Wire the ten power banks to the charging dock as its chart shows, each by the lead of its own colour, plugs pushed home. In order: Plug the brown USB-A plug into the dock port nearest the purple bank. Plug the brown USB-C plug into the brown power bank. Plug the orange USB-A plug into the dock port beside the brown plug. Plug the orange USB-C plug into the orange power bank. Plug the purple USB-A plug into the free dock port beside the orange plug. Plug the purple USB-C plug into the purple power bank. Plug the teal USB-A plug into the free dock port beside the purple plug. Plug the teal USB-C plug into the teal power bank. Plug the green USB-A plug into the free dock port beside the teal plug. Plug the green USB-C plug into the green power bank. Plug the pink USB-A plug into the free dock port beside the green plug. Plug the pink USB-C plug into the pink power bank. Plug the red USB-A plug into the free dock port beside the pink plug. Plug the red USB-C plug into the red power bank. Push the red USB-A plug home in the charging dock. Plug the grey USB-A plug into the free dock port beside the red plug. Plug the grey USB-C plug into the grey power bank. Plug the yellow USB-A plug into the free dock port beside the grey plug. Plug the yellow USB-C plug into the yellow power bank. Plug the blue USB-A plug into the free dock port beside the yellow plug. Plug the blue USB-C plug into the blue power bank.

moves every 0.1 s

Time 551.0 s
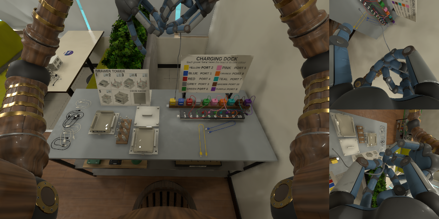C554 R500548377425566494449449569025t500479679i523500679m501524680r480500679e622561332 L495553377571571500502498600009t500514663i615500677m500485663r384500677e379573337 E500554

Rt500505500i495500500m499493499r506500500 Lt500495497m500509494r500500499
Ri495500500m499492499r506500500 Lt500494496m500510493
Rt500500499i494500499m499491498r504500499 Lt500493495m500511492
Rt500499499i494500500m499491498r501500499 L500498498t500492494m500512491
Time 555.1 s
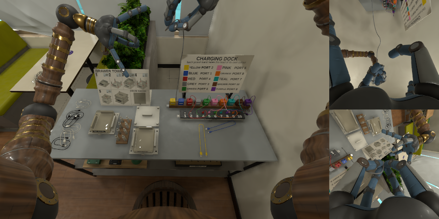C554 R504548381437575520476457587011t500482679i513500679m501512679r484499679e630545324 L467577394594533492482568571040t500530663i646500657m500471663r354500657e371612318 E500554

R510498506500529495500 L491537506470494490500e509531486
R509498506501529497500 L494537505470495491500e510529487
R509499506502530498500 L497536503470496492500e510527487
R510498505503530499500e494472493 L499536500469497492500e510524487
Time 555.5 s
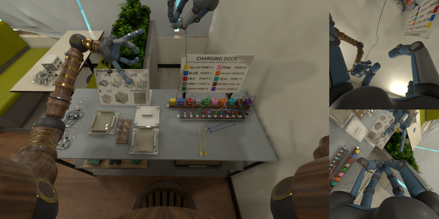C554 R509547385456578545515457589011t500482679i513500679m501512679r484499679e631526316 L465593397598514490490594531040t500530663i646500657m500471663r354500657e374626311 E500554

R509498505504529501500e490487504 L500535497469498493500e510523486
R509499506505529502500e486498512 L503536496469498494500e511522487
R508500506506528502500e483500515 L506537495469499494500e511521487
R507499505507525502500e482503517 L507536494468500495500e511520487
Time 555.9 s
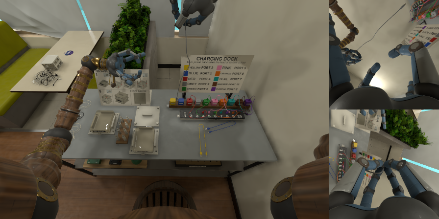C554 R513547389478573564551453572011t500482679i513500679m501512679r484499679e626523319 L466609396599498489500599483040t500530663i646500657m500471663r354500657e379637303 E500554

R505499503506519502500e484501513 L509536491468501496500e511519487
R504499501504513501500 L511536488469502496500e511519486
L513535486469502496500e511519484
R502499498500502500500 L515535485469502497500e511518483
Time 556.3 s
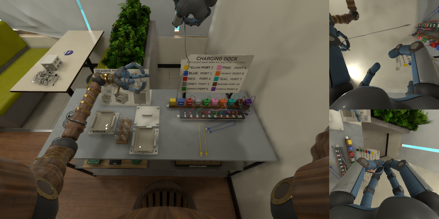C554 R516547391491569572565450557011t500482679i513500679m501512679r484499679e622521322 L470624392599487491505578438040t500530663i646500657m500471663r354500657e383646295 E500554

R501500498 L519535483469503497500e512518483
L520536482468503498500e512518481
L522537480468503498500e513518479
L523536478469503498500e514518478
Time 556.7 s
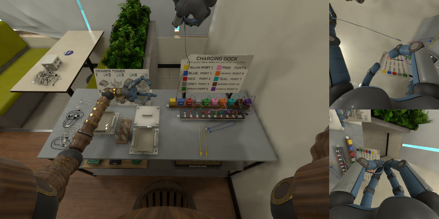C554 R515547391491569572566450556011t500482679i513500679m501512679r484499679e622521322 L478640385598479495504539408040t500530663i646500657m500471663r354500657e388655285 E500554

L526534478472503499500e515517479
L529530479475503499500e515514483
L533522485483502499500e514510492
L534514492491501500500
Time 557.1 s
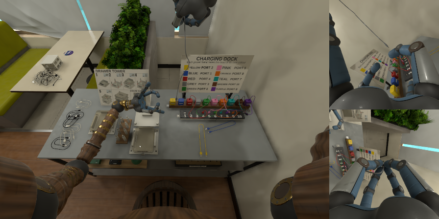C554 R515547391491569572566450557011t500482679i513500679m501512679r484499679e622521323 L489652377597476500501505400040t500530663i646500657m500471663r354500657e395662276 E500554

L528508496496501501500
L519504498
L509501499
hold
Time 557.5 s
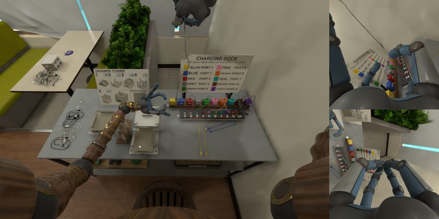C554 R515547391491569572566450557011t500482679i513500679m501512679r484499679e621521322 L500656376597476500500499400040t500530663i646500657m500471663r354500657e399663277 E500554

hold
hold
hold
hold
hold
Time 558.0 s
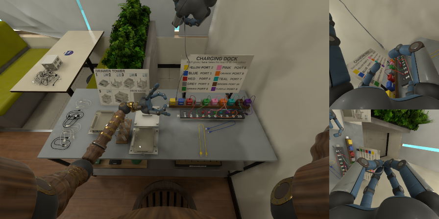C554 R515547391491569572566450557011t500482679i513500679m501512679r484499679e622521323 L500655376597476500500500400040t500530663i646500657m500471663r354500657e399663277 E500554

hold
L509495497500499502500t500497500m500503500
L520492496499498503500t500495500m500505500
L528490496499497504500m500505500e501499502
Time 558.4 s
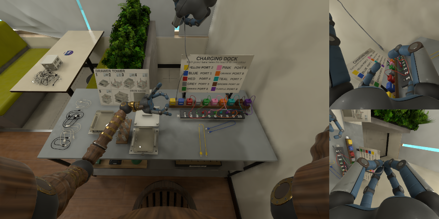C554 R515547391491569572566450557011t500482679i513500679m501512679r484499679e622521322 L504654376598479502501499400035t500527663i646500657m500473663r354500657e400663276 E500554

L531490497499497504500t500496500m500505500
L526493498499498503500t500496500m500505500
L517496499t500496501m500505500
L508497500t500496501m500505500
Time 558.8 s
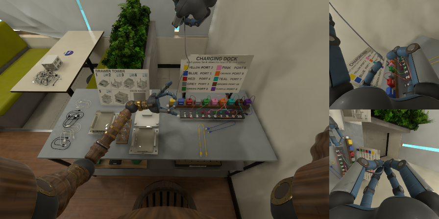C554 R515547391491569572566450557011t500482679i513500679m501512679r484499679e621521323 L515651376598483504504498400024t500522663i646500657m500478663r354500657e400663278 E500554

L502498499t500495500m500505500
Lt500494500m500505500
Lt500494500m500506500
Lt500495500m500506500
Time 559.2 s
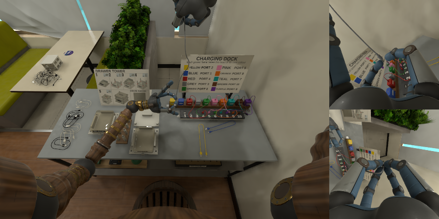C554 R515547391491569572566450557011t500482679i513500679m501512679r484499679e622521323 L516651376598483505504498400011t500515663i646500657m500484663r354500657e401663278 E500554

Lt500494499m500506499
Lt500495499m500506499
Lt500495500m500506500
Lt500501500m500501499
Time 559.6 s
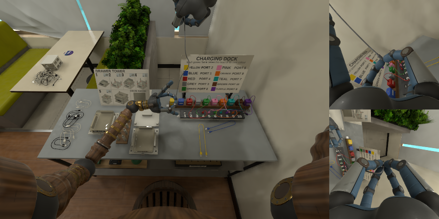C554 R515547391491569572566450557011t500482679i513500679m501512679r484499679e622521322 L516651376598483505504498400000t500510663i646500657m500490664r354500657e401663278 E500554

Lt500497496i497500503m500506494r503500503
Lt500492492i493500506m500512488r507500506
Lt500489491i493500506m500516486r508500506
Li492500506m500515488r508500506
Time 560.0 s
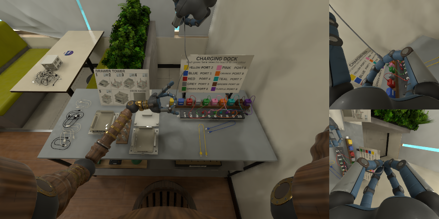C554 R515547391491569572566450557011t500482679i513500679m501512679r484499679e622521323 L516651376598483505504498400000t500508661i641500662m500492661r360500662e401663278 E500554

Li492500506r508500506
R500501499 Lt500493495i492500506m500512492r508500505
R504508499498500500500 Lt500496498i492500505m500506496r508500505
R510518500495500499500 Lt500497498i492500505r508500505
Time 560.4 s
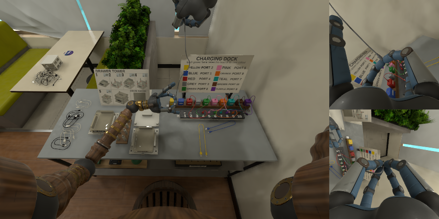C554 R516548391491569571566450557011t500482679i513500679m501512679r484499679e622522323 L516651376598483505504498400000t500508661i633500668m500492661r368500668e401663278 E500554

R519534501491500499500 L501501498500501502500t500496497i492500505r508500505
R526547502488500500500e518530498 L504502497501501504500i492500505r508500505
R530556503487500500500e519533496 L507505496501502507500i492500504r509500504
R530558503486500499500e517535497 L509507494501503510500r508500504
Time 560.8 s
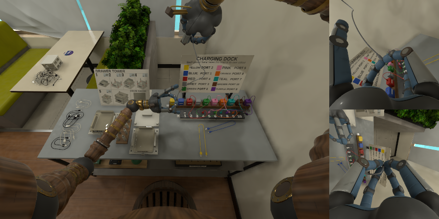C554 R525565392491579560565459563011t500482679i513500679m501512679r484499679e630534321 L517652375599487503503499400000t500509662i623500674m500492662r377500674e399662280 E500554

R529559502486500499500e515536497 L508507495501503510500
R527560502487501500500e514536496 L505504496501502507500i496500502
R525560501487501500500e512535496 L502502497500501504500
R524560501488500499500e509535497
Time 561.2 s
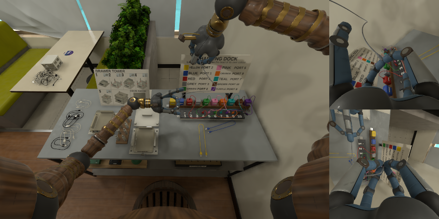C554 R539596393492591541566474571011t500482679i513500679m501512679r484499679e636549319 L520655373600500499499500400000t500509662i617500677m500492662r384500677e394658285 E500554

R523560501489500499500e506535498
R522561501489501500500e504534498
R520561500489501500500e503533498 Le499498503
R518561500490500500500e500533499
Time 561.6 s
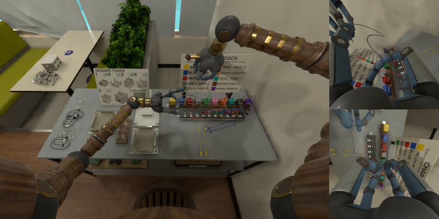C554 R549623394493597524566486574011t500482679i513500679m501512679r484499679e639564317 L520655373600500500500500400000t500509662i616500677m500492662r384500677e394658285 E500554

R517561500491500500500e500533498 Le501497502
R516564499492501500500e498536498
R515564500493501500500e496535499
R514564500493500500500e494531500
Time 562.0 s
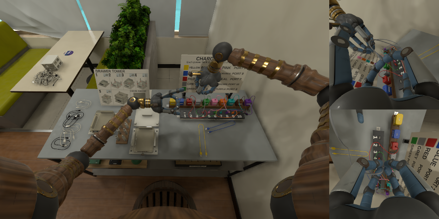C554 R556652394492599512566497575011t500482679i513500679m501512679r484499679e639579315 L520656373600500500500500400000t500509662i616500677m500492662r384500677e394658285 E500554

R512564498494500500500e492533500
R509561498495500500500e491534499
R506554498496500500500e490528501 L499499498
R504546499498501500500e490525501
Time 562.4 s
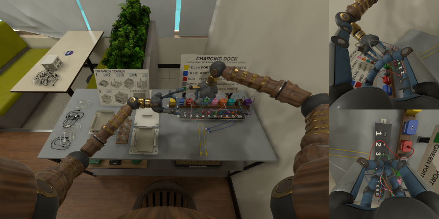C554 R560679393491600502566504575011t500482679i513500679m501512679r484499679e636593315 L520656373600500500500500400000t500509662i616500677m500492662r384500677e393658285 E500554

R502537499e492520500
R499531498e493517500
R499522498e494513500
R499513499e495508501
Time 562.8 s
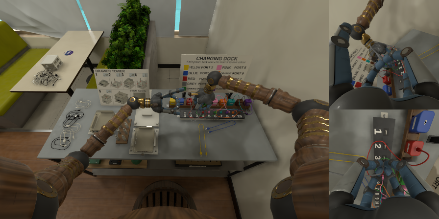C554 R561692393491600502567505574011t500482679i513500679m501512679r484499679e634600314 L520655373600500499499500400000t500509662i616500677m500492662r384500677e394658285 E500554

R500506499
R499501499
Lt500495496m500506496
hold
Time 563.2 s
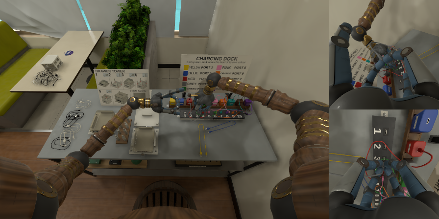C554 R561695393492600502567504574011t500482679i513500679m501512679r484499679e633601314 L520656373600500499499500400000t500509662i616500677m500491662r384500677e394658285 E500554

hold
hold
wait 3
R499499500
hold
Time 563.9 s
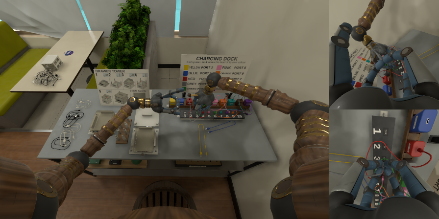C554 R561695394492600502567504574011t500482679i513500679m501512679r484499679e633601314 L520656373600500499499500400000t500509662i616500677m500491662r384500677e394658285 E500554

hold
hold
R494507501t499508496i488498493m501493497r513498493
R489514503501500500500t499511494i483498490m501489494r517498490
R491516502t499512494r518498490
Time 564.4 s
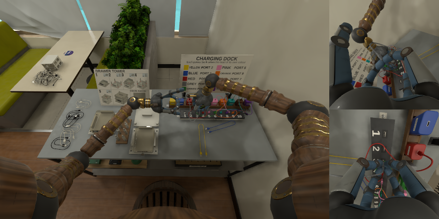C554 R559698395491600502567504574009t500482678i513500679m501511679r485499679e631603315 L520655373600500499499500400000t500509662i616500677m500491662r384500677e394658285 E500554

R496512500t499511494i483497490
R499508499t499511494
R500503499t499511494i482497490m500490495r516498491
R500500499
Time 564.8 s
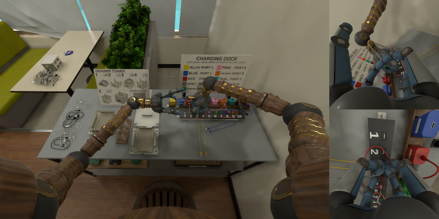C554 R558703395492600503567504574009t500483678i513500679m501511679r485499679e629605315 L520656373600500499499500400000t500509662i616500677m500491662r384500677e394658285 E500554

R500499499
R504499499
R508499500t499511494i482496489m500491495e502497499
R510499500e503497499
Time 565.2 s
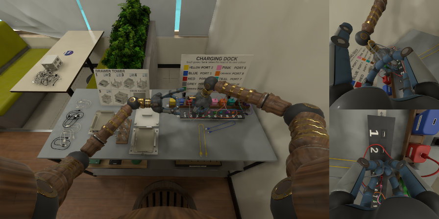C554 R560703395492600503567504574009t500483678i513500679m501511680r485498679e630605315 L520656373600500499499500400000t500509662i616500677m500491662r384500677e394658285 E500554

R510499500e502499498
R506499499e501500499
hold
R496499497
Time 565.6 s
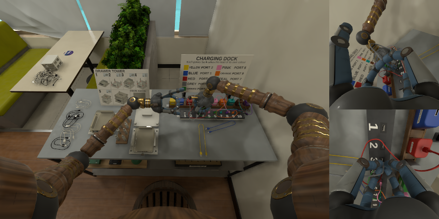C554 R563703395491600503567504574009t500483678i513500679m501511680r485498679e632604314 L520655373600500499499500400000t500509662i616500677m500491662r384500677e393658285 E500554

R494499497499500501500
R496499499495499506500
R499500502490499510500
R500501502492500508500
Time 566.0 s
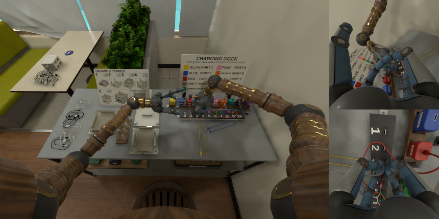C554 R562703395483599495565515574009t500483678i513500679m501511680r485498679e630606315 L520655373600500499499500400000t500509662i616500677m500491662r384500677e394658285 E500554

R500502500t499511493i482495488
R501501499t499511493
R502501500t500510495i484500491m499484490r516502491
R502500501502500499500
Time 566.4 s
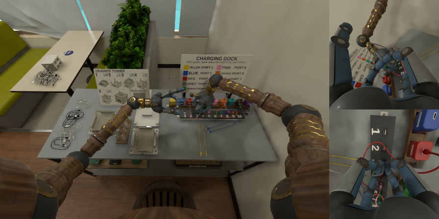C554 R562703396480598492565519574008t500482678i513500678m501510679r485498679e629607315 L520655373600500499499500400000t500509662i616500677m500491662r384500677e394658285 E500554

R501500500503500497500
R500501498504500496500
R498501496506500495500
R497502495506501495500e502496500
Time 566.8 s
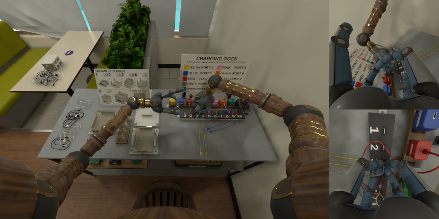C554 R562703395485599498566511575007t500483678i513500679m501510679r486499679e631606314 L520655373600500499499500400000t500509662i616500677m500491662r384500677e394658285 E500554

R496503494505501495500
R497503495504500496500
R498504496504500497500
R498504497
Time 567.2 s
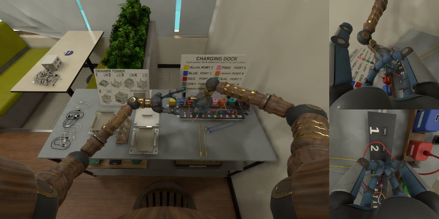C554 R561704395490599504567503574007t500483678i513501679m501510679r486499679e632605313 L520656374600500499499500400000t500509662i616500677m500491662r384500677e394658285 E500554

hold
hold
hold
hold
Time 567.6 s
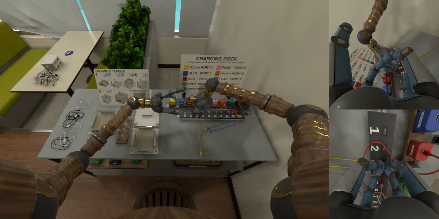C554 R561704395491599506567502574007t500483678i513501679m501510679r486499679e632605313 L520656374600500499499500400000t500509662i616500677m500491662r384500677e394658285 E500554

R499501499
R499498499499500500500
R499492500498500500500
R499486500498500500500
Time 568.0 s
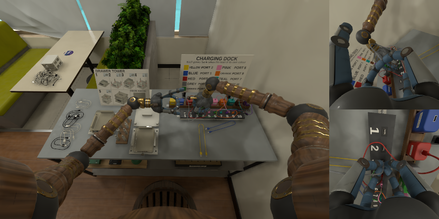C554 R561701394491600504567503574007t500483678i513501679m501510679r486499679e632605313 L520656373600500499499500400000t500509662i616500677m500491662r384500677e394658285 E500554

R499484499
R499486498
R500491499
hold
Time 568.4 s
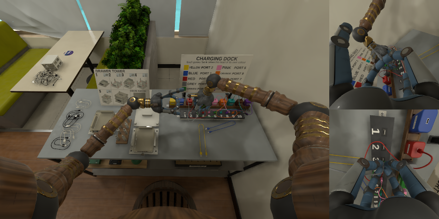C554 R561697395491600503567504574007t500483678i513501679m501510679r486499679e633602314 L520655373600500499499500400000t500509662i616500677m500491662r384500677e394658285 E500554

hold
hold
hold
hold
R501505500496495502500
